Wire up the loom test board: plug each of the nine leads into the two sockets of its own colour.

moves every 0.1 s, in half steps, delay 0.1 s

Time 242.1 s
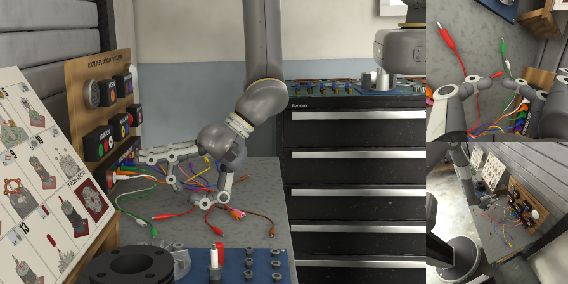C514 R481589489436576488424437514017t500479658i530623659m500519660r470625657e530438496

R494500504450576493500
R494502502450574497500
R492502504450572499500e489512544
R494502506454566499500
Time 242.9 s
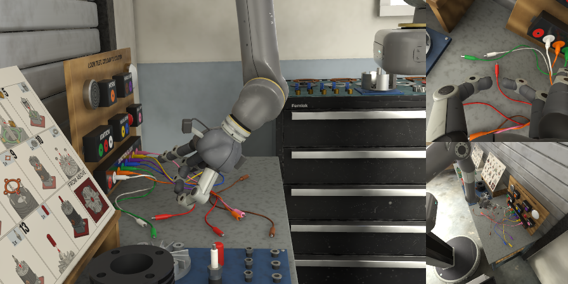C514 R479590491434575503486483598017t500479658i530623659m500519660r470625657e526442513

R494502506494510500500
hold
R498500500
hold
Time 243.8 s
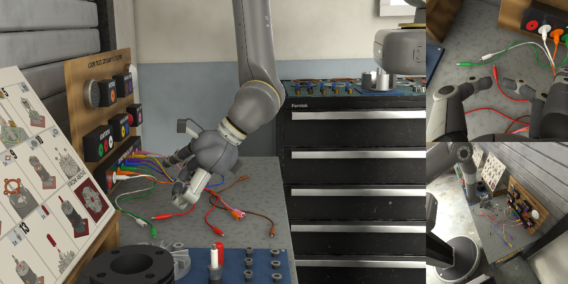C514 R475592492434575505493488599017t500479658i530623659m500519660r470625657e525445514

R474522498498502500500
R480522500
R486522500
R492522500
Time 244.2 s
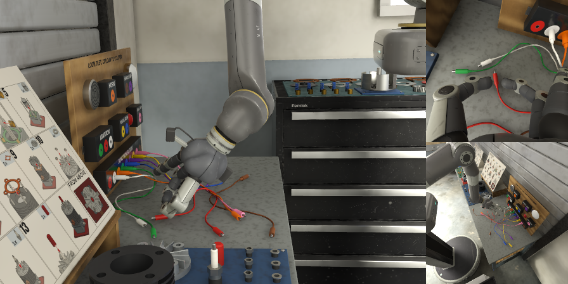C514 R470597492434575505494489599017t500479658i530623659m500519660r470625657e523450514

R496516500
R500512500t500504500i500502498m500496500
Rt500505500m500495500
R500502500t500505500m500495500
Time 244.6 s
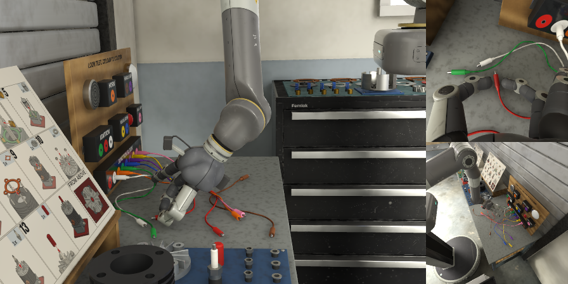C514 R470600491434575505494489599014t500480658i530623659m500518660r470625657e522453514

Rt500504500m500495500
R500502502t500503500m500495500
R502504502t500503500m500495500
R502506500t500504500m500495500
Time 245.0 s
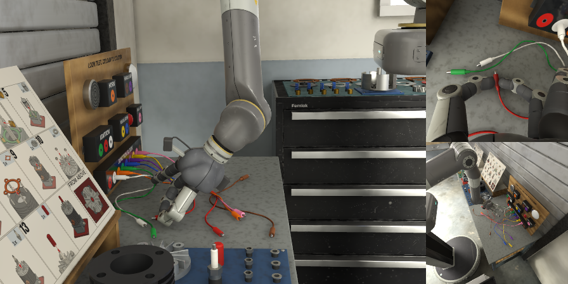C514 R469600492434575505494489599004t500485658i530622659m500512661r470625657e522453514

Rt500503498i500502498m500493496r500499500
R500504500t500512492i500499501m500479486r500496503
Rt500519485i500495504m500468474r500493506
R500502500t500520485i500492506m500468474r500492506
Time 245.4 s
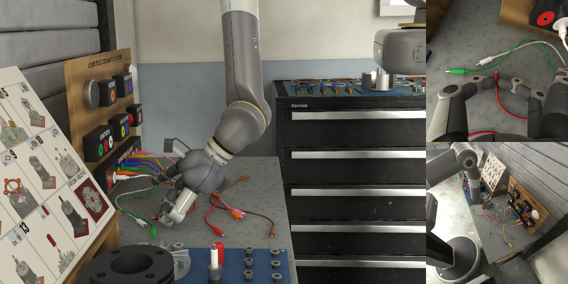C514 R469601491434575505494489599003t500485658i530621660m500511661r470622659e522454514

Rt500522483i500491507m500466471r500492506
Ri500492506r500492506
R500500500i500492505r500492506
R500496500i500494504
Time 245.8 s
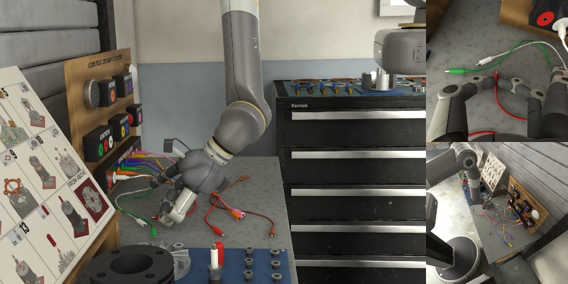C514 R470601492434575505494488599003t500485659i530611668m500511661r470619662e522453513

R500490498i500495503r500492506
R500484498i500494503r500492505
R500478500i500495503r500492505
R498472502i500496502r500492505
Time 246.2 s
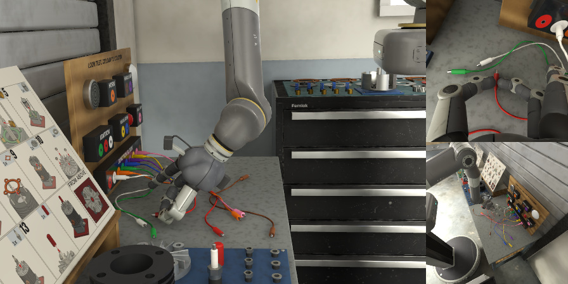C514 R470598491434575505494488599003t500485659i530603672m500511661r470610668e523450513

R500474500t500522482i500496502r500492505
R500478500r500492505
R500488500i500497501r500491504
Ri500497501r500493503
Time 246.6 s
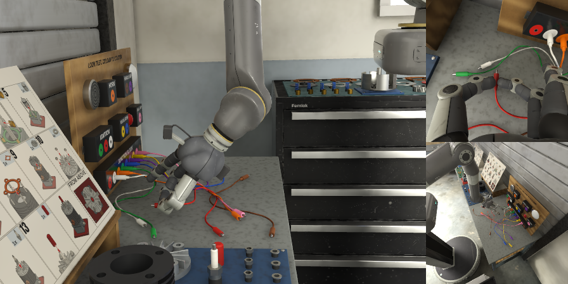C514 R470593492434575505494489599003t500485659i530599675m500511661r470601673e525446514

hold
Ri500497501r500498501
hold
R500494500
R498488502502500500500
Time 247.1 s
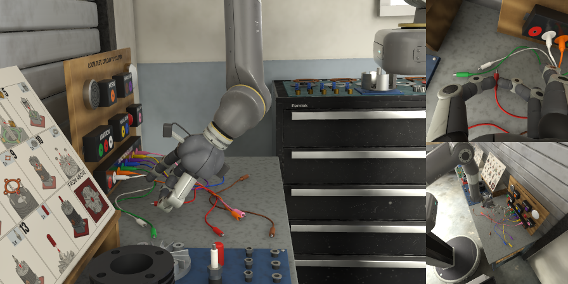C514 R470593491434575505494489599003t500485659i530595676m500511661r470595676e525445514

R492482508506502502500
R484480516512504502500
R472482528518506500500
R462486535522508500500
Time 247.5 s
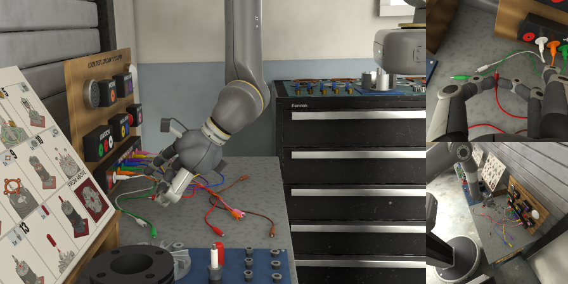C514 R467589494434574511496482598003t500485659i530595676m500511661r470595676e526442509

R455488543520510498500
R451490545518512498500
R451492541516512500500
R456496533514510500500
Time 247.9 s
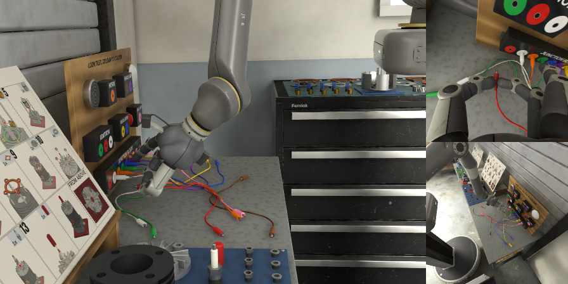C514 R457586504436572526503468595003t500485659i530595676m500511661r470595676e527443501

R460498521510506500500
R464500514506504500500
R474500510
R484500504
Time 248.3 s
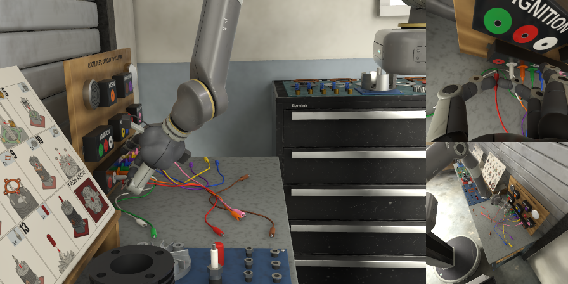C514 R448586509437570534507462592003t500485659i530595676m500511661r470595676e526446498

R492500502
hold
hold
hold
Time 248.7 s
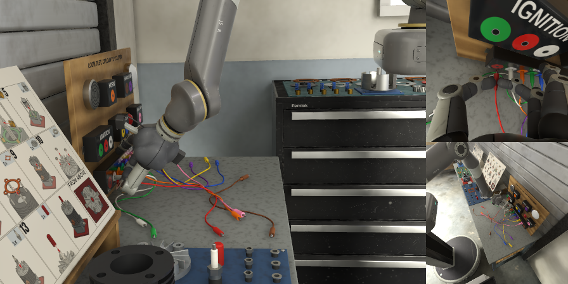C514 R447586509437570534507462592003t500485659i530595676m500511661r470595676e526446498

R498500500
R494500502
R492500502t500522481m500466472
R490500502
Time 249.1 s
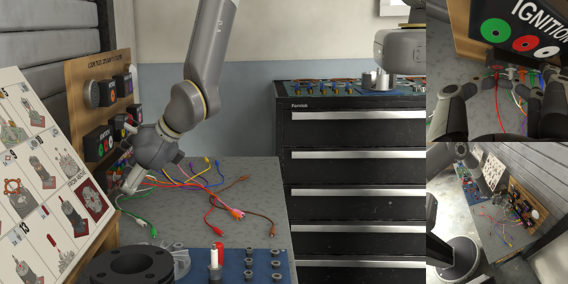C514 R446586510437570534507462592003t500485659i530595676m500511661r470595676e526447498

R492500502
R494500502
R494500502
R494500502
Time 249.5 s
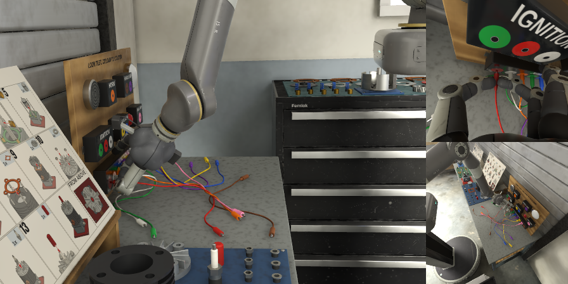C514 R444586510437570534507462592003t500485659i530595676m500511661r470595676e525447498

R492500502
R492498502
hold
R492498500
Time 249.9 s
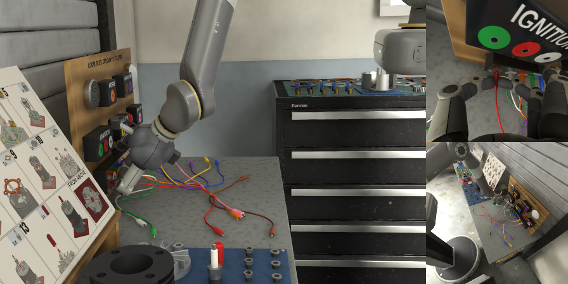C514 R444587510437570534507462592003t500485659i530595676m500511661r470595676e525447498

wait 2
R492498502
R490498502
R488496502
hold
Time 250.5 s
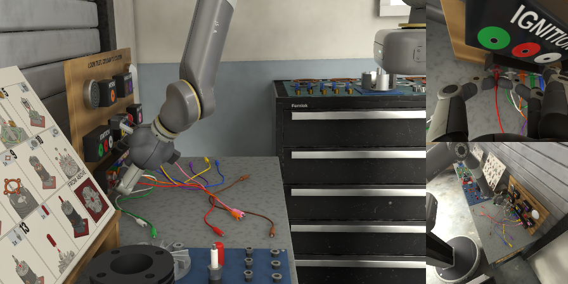C514 R444587510437570534507462592003t500485659i530595676m500511660r470595676e525448498

hold
R492496500
R494496498t500518487m500473481
Rt500506496m500490495
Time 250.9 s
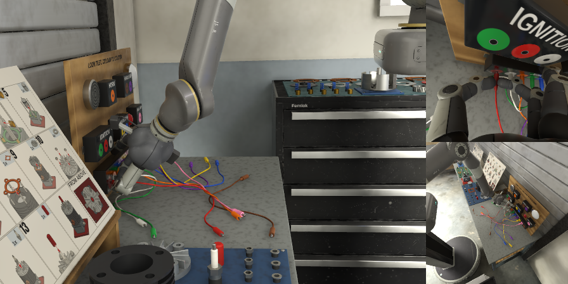C514 R444586510437570534507462592003t500485659i530595676m500511661r470595676e525447498

Rt500499500m500501500
Rt500498500m500502500
Rt500496500m500504500
Rt500495500i500502499m500505500r500502499
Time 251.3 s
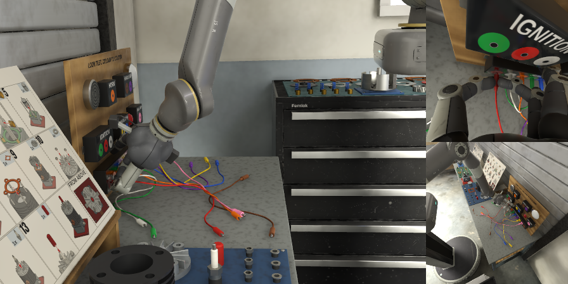C514 R443586510437570534507462592004t500485659i530595676m500512661r470595676e525447498

R502500500t500495500i500515492m500506500r500515492
Ri500517491r500517491
Rt500499499i500517490m500502499r500516490
Ri500515489r500515489
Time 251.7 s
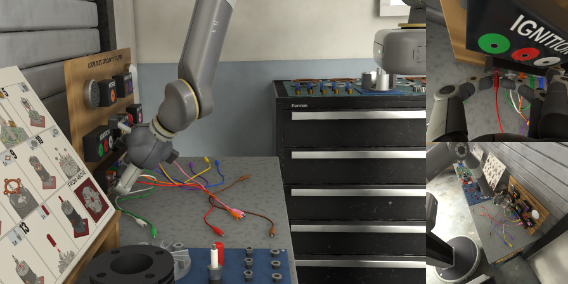C514 R443586510437570534507462592015t500480658i530608669m500518661r470609669e525447498

R500500502502500500500i500513490r500513490
R502506502510508508500i500510492r500511492
R502514502520514516500t500504500i500507495m500496500
R500518500522516516500t500505500m500495500
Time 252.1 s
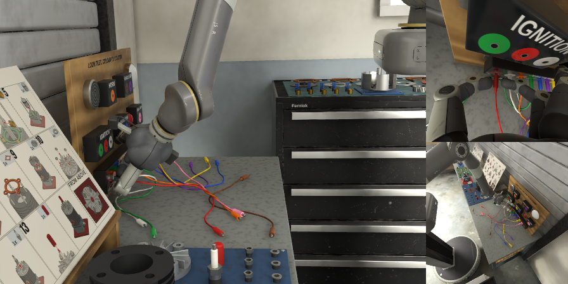C514 R443587510436566540512458590014t500480658i530622659m500518660r470624658e525452492

R498514500518514514500
R498506502512508510500t500504500m500495500
Rt500502498i500499501m500494496
Rt500511493i500496503m500480487r500496503
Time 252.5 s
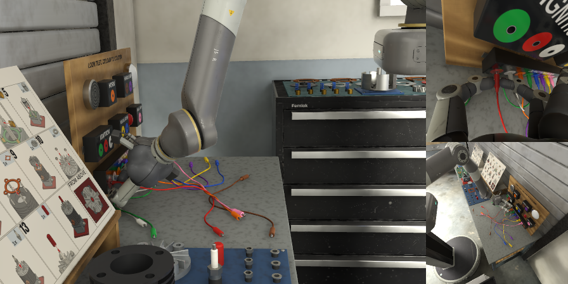C514 R443589511434555552523449583007t500484658i530625657m500514661r470625657e525460485

Rt500518487i500493506m500469476r500493506
Rt500521485i500493506m500468475r500492507
Rt500522485i500492506m500468476r500492506
R502498502500500498500i500492506r500492506
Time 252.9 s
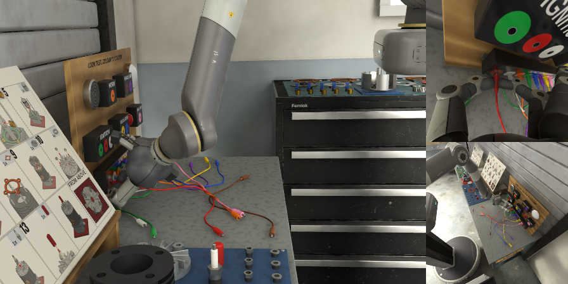C514 R443589511434555552523449583004t500484657i530618662m500512659r470618663e525460485

R500494502498500490500t500522485i500492506r500492506
R498490504498500482500i500492505m500467475r500492505
R494490504498500488500i500492505r500493505
R490492504i500493504r500496502
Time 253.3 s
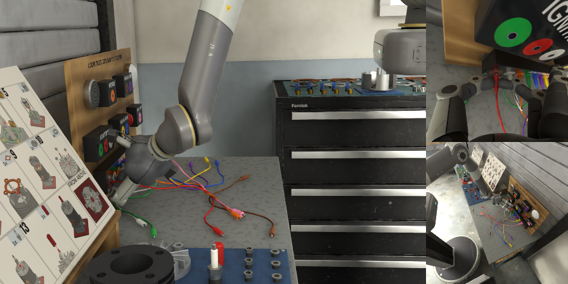C514 R443588511439561551518448584004t500484658i530608670m500511659r470608670e525457488

R486492506i500493504r500496502
R480494506i500494503r500499500
R476494506i500495503r500497502
R474494506i500496502r500496502
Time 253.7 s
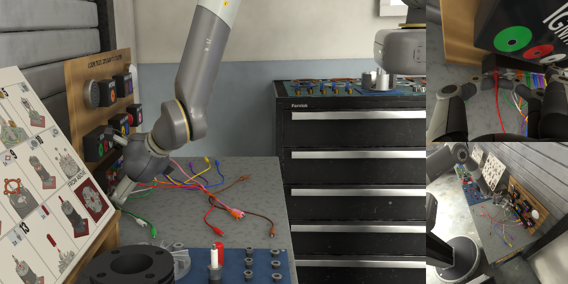C514 R442588511440561551518449584004t500484657i530600674m500512659r470604672e524457489

R472494508
R474492508
R472492508i500498500m500467474r500498501
R474492508r500497501
